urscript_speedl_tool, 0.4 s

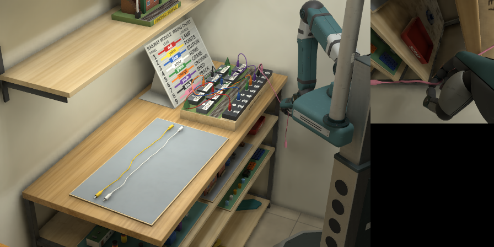R 494 1375 2327, 33 88 36, -74 0 67, 0, tips 17 40 107, 19 54 108, 6 44 69. Base. Camera 2102, 0 52 85, 100 0 0

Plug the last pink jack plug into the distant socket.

speedl(in_tool([-0.011, 0.007, 0.007, 0.05, 0.10, 0.10]), a=5)
rq_move(174)
set_thumb([-0.004, -0.039, -0.003])
set_index([-0.007, 0.054, -0.006])
set_middle([0.000, 0.000, 0.011])
set_base([0.000, 0.000, 0.000])
